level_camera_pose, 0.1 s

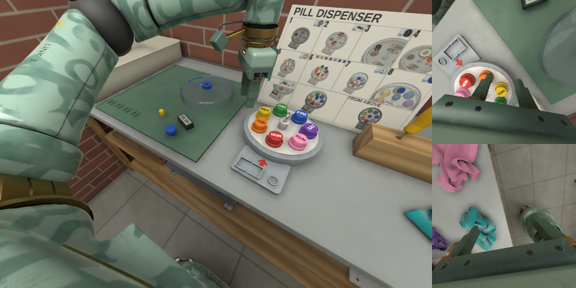R 543 112 -194, 0 100 0, -52 0 -85, 110. L 84 215 346, 0 100 -1, -11 1 99, 50. Base. Head 32 50. Camera 330, 0 77 64, 100 0 0
R636528201500600500448500415110 L521554336500600499489501599050 B500500500 E500500

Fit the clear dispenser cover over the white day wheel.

L514554347499600500467500594050
